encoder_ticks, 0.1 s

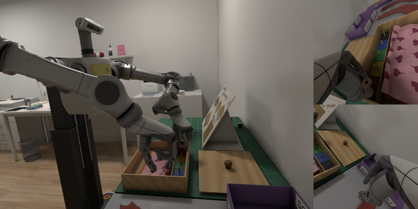R joints 31 109 -52 121 91 -27 9, 517 -517 173, 0 0 -100, 94 34 0, 10, tips 16 32 134, 17 69 135, 7 47 80, -11 43 71. L joints 73 27 -92 110 34 -56 68, 540 -129 50, 0 0 -100, -67 75 0, 12, tips 15 -31 134, 17 -69 135, 7 -49 67, -11 -47 60. Torso joints 693. Base. Camera 615 -955 430, -21 96 -21, 98 20 -8
2404,3290,1459,3423,3078,1744,2155,10,16,32,134,17,69,135,7,47,80,-11,43,71,2878,2354,1005,3302,2431,1416,2825,12,15,-31,134,17,-69,135,7,-49,67,-11,-47,60,693,0,0,2048

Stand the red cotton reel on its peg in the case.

2404,3290,1459,3423,3078,1744,2155,10,16,32,134,17,69,135,7,47,80,-11,43,71,2878,2354,1005,3301,2432,1416,2825,13,15,-31,133,17,-70,135,7,-49,68,-11,-46,60,693,0,0,2048
